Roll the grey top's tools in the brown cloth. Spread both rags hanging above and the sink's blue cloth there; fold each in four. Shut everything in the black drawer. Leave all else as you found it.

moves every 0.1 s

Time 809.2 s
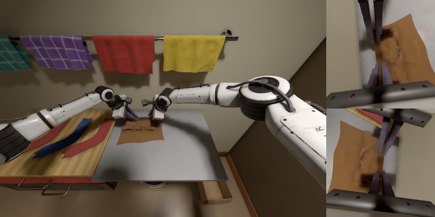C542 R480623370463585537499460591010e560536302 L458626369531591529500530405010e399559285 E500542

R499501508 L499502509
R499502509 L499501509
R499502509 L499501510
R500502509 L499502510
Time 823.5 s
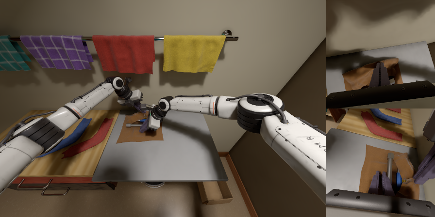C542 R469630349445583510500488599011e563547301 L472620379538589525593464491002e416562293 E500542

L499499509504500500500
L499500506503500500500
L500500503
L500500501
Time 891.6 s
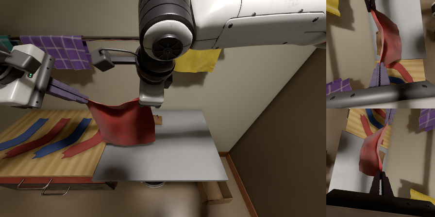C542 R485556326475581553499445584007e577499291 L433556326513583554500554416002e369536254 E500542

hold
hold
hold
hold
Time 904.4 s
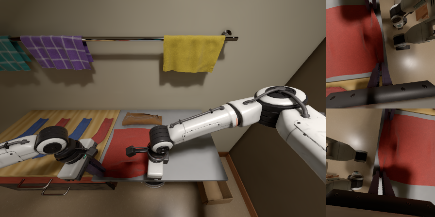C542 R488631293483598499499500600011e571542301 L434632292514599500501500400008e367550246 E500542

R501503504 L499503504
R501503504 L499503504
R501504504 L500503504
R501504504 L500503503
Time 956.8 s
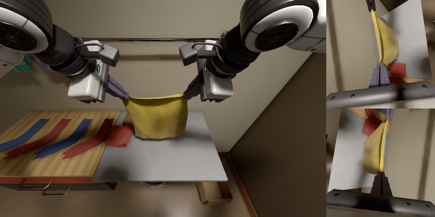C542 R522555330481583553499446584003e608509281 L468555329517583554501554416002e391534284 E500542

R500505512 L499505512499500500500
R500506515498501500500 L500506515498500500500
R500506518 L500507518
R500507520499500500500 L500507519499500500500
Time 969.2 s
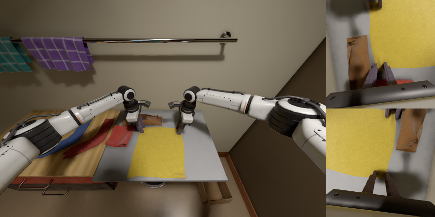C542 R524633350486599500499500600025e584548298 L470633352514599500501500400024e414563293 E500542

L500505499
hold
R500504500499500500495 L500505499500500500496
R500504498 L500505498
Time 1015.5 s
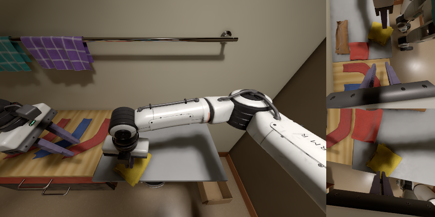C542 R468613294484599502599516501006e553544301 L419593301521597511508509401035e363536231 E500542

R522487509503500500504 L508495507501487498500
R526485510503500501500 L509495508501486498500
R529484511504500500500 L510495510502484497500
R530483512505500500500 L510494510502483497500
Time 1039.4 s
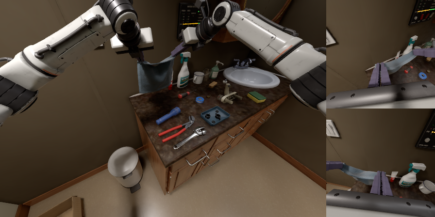C542 R515540401449559563582509557004e584525298 L476540383498561579599489511005e417529298 E500542

R510499481499503500500 L509499487499502500500
R511500479499504500500 L510499486500503501500
R512500479499504500500 L510500486500503501500
R512500479499504499500e522494488 L509500486499503500500
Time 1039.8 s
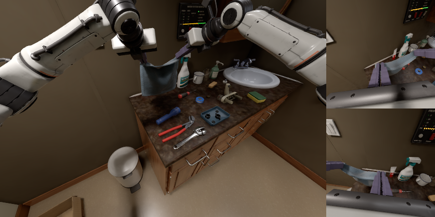C542 R520539392453559566585509552004e595525293 L480540376501562579599490507005e417529298 E500542

R512500479499504499500 L510500485499503500500
R512499479499504500500 L510499485500503500500
R512500479499504500500 L510499486500503500500
R512500479499504500500 L509500486499503500500
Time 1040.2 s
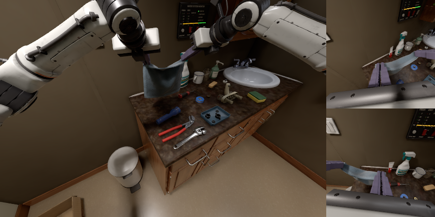C542 R525539382458560568588509546004e604523288 L485539370504562578600490502005e417529298 E500542

R511500479499504500500 L510500485499503500500
R511499479499505500500 L510500485499503500500
R512499479499505499500 L510500486500503500500e501496500
R512500479498504499500 L510499486500503500500
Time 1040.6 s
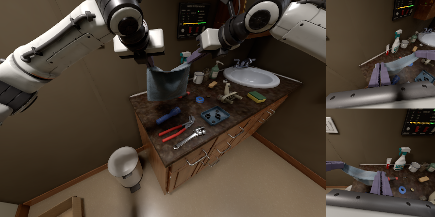C542 R531539373463561571591509539004e611523283 L489539363508562578600490497005e417529298 E500542

R512500479498504500500 L509499486499503500500
R512500479499504500500 L510500485499503500500
R512500480499505499500 L510500485500503501500
R511499479499505499500 L510500486500503501500
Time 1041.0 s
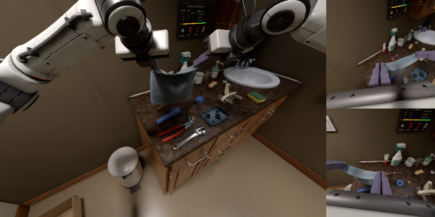C542 R536539364469562572594509533004e616522278 L494539357511563577599491493005e418529298 E500542

R511499479499504500500 L509500486499503500500
R512500479499504500500 L509500485499503500500
R512500479499505500500e510495487 L510499485500503500500
R512500479499505500500 L510499486500503500500
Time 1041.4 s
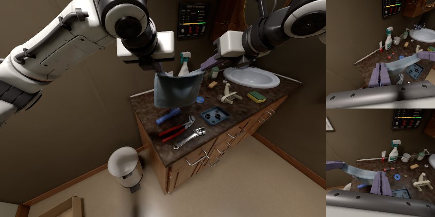C542 R541539354474562574596510526004e621522272 L498539350515563576599491488005e420528299 E500542

R512500479499504499500 L510500485499503500500
R512500479499504499500 L510500486499503500500
R510499481499504500500 L509499487500503500500
R509500483499504500500 L508500488500502500500
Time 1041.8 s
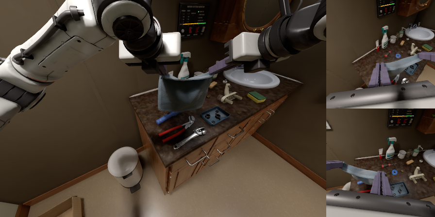C542 R546539345478563574597509521004e625522266 L502539344518563575598491484005e422528299 E500542

R508500487499503499500 L506500490499502500500
R506500490499502500500 L505500493
R503500494 L502500497500501500500
R501500499500501500500
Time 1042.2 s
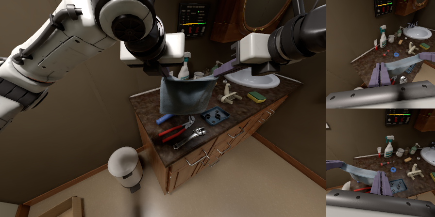C542 R548539341480564574598510518004e627522264 L503539342519564575598491482005e423528300 E500542

L500500500
hold
hold
hold
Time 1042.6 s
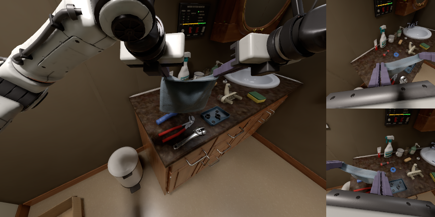C542 R548539342480564575598509518004e626521264 L504539342519564574598491482005e423528300 E500542

hold
hold
B500500501
B500500506
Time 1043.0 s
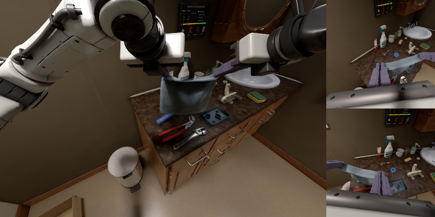C542 R548539342480564575598509518004e626521264 L504539342519564574598491482005e423528300 E500542

B500500514
R500500500 B500500524
R499500500 L499500500 B500500534
B500500543
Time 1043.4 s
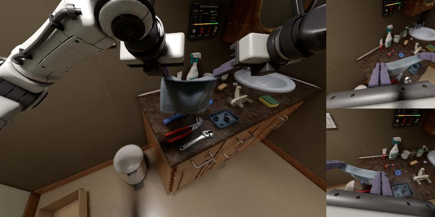C542 R548539342480564575598510518004e627521262 L503539342519564575598491482005e424528301 E500542

L499500500 B500500551
L499500500 B500500558
B500500564
R499500500 L499500500 B500500569
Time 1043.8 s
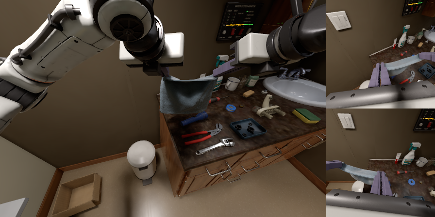C542 R548539342481564575598509517004e628521261 L503539342519564574598491482005e425528302 E500542

B500500573
B500500576
B500500578
L499500500500499501500 B500500579
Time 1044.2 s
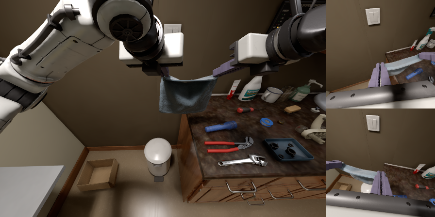C542 R548539342481564575598509517004e626521264 L503539342520564574598491482004e422528299 E500542

R499499500 B500500578
B500500576
B500500573
L501500500 B500500569
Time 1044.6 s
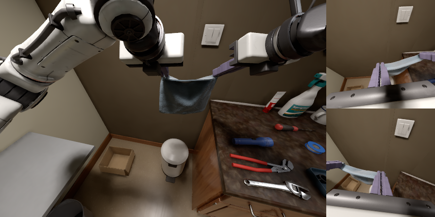C542 R547539342481564575598509517004e627521261 L503539342519564575598491483004e425528302 E500542

R501500500 B500500564
B500500557
B500500550
B500500542
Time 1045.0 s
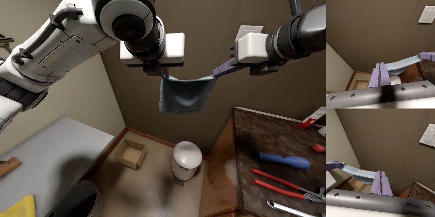C542 R548539342481564575598509517004e627521262 L503539342519564575598491483004e425528301 E500542

R501500499 B500500533
L501500500 B500500524
L501500500500500500500 B500500514
R501500500 L501500500 B500500506
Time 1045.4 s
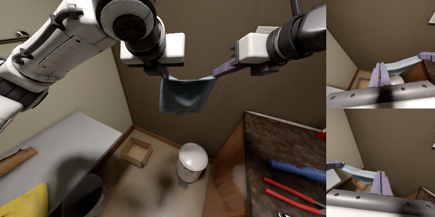C542 R548539342481564575598509517004e626521264 L503539342519564575598491483004e423528300 E500542

B502500506
B504500513
B507500522
B510500531
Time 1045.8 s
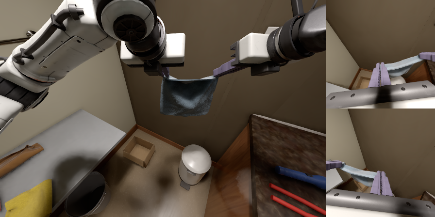C542 R548539342481564575598509517004e626522264 L503539342519564575598492483004e423528300 E500542

R499500500 B513501539
B515501547
L499500500 B517501554
R499500500 L499500500 B519501560
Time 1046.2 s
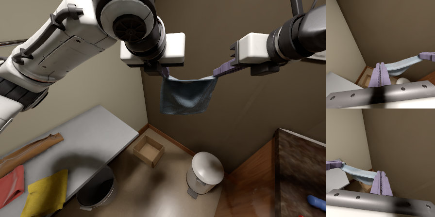C542 R548539342481564575598509517004e626521264 L503539342519564575598491483004e423528300 E500542

R499500501 L499500500 B520501565
B522501570
B523502574
B524502577
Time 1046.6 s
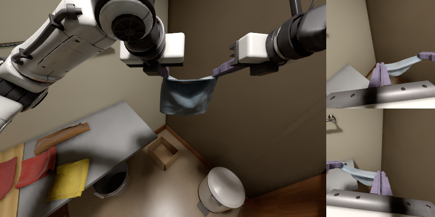C542 R548539342481564574598509517004e627521259 L503539342519564575598491483004e426528300 E500542

L499500500 B525502579
L499500500500500500495 B525502580
B525502580
B525501579
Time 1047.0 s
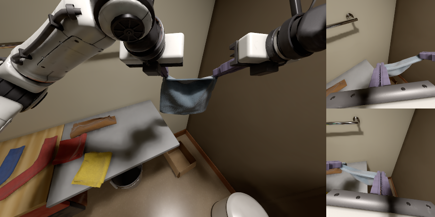C542 R548539342481564574598509517004e628521259 L503539342519564575598491483003e426528300 E500542

B524501577
B523502574
B522502570
B521501565
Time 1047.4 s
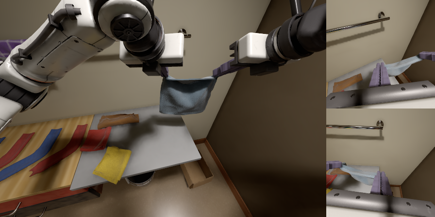C542 R548539342481564574598509517004e628521260 L503539342519564574598491482003e425528300 E500542

B519501559
B517501553
B514501546
L501500500 B512500539
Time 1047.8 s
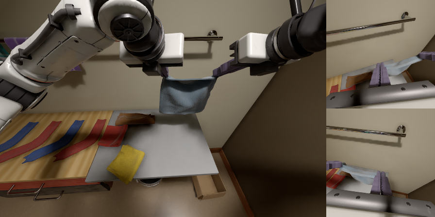C542 R548539342481564574598509517004e627521262 L503539342519564574598491482003e424528300 E500542

R501499499 B509500531
B507500522
R501500499 L500499499 B504500513
R501500499 L501499499
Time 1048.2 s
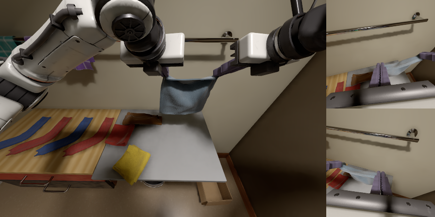C542 R548539342481564575598509517004e626521264 L503539342519564574598491483003e423528299 E500542

hold
hold
hold
hold
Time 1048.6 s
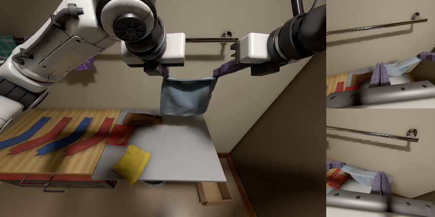C542 R548539342481564575598509517004e626521264 L504539342519564575598491483003e423528300 E500542

hold
hold
hold
hold
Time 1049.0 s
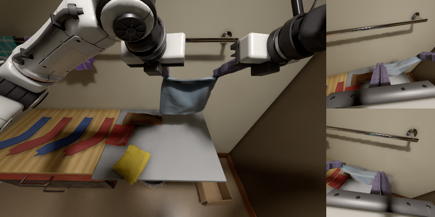C542 R548539342481564575598509517004e626521264 L504539342519564575598491483003e423528300 E500542

hold
hold
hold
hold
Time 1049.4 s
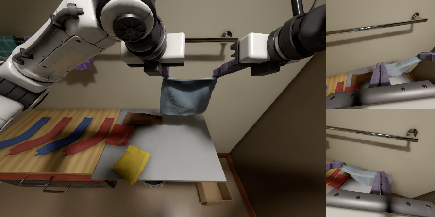C542 R548539342481564575598509517004e626521264 L504539342519564575598491483003e423528300 E500542

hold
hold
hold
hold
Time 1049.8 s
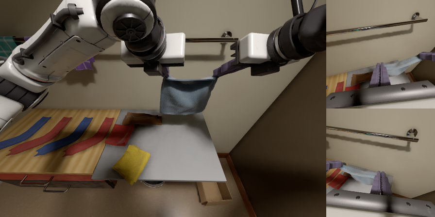C542 R548539342481564575598509517004e626521264 L504539342519564575598491483003e423528300 E500542

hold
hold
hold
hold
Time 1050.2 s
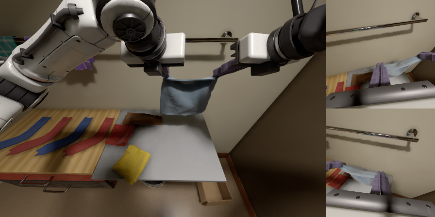C542 R548539342481564575598509517004e626521264 L504539342519564575598491483003e423528300 E500542

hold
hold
R501504502 L501504502
R502508505499500500500 L502508505499500500500
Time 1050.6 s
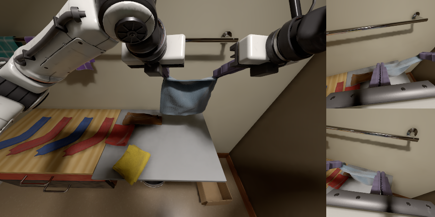C542 R548540342481564574598509517004e626522264 L504540342519564574598491483003e423528300 E500542

R503512508498500500500 L503512508498500499500
R503514510498500500500 L503514510498500499500
R503517511498500500500 L503517511498501499500
R504519511498500500500 L503519512498501499500
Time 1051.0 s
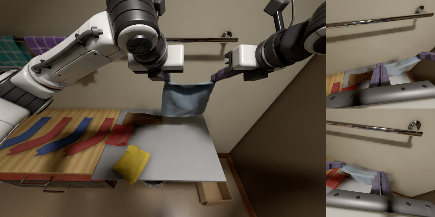C542 R550547347481566572598510517004e626524265 L505547347521566572598489482003e423532300 E500542

R504519512498501500500 L504519513498501499500
R504519512498501499500 L504519513498500499500
R504519512498500499500 L504519512498500499500
R504519512498500500500 L504519512498501499500
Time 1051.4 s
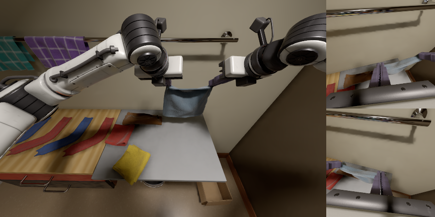C542 R552555352482569570598510515004e626527267 L507555352522569569597488481003e423537300 E500542

R504518512498500500500 L504518512498501499500
R504519512498500500500 L504519513497500499500
R504519512498501500500 L504519512497501499500
R504519512498501500500e497501504 L504519512498501499500
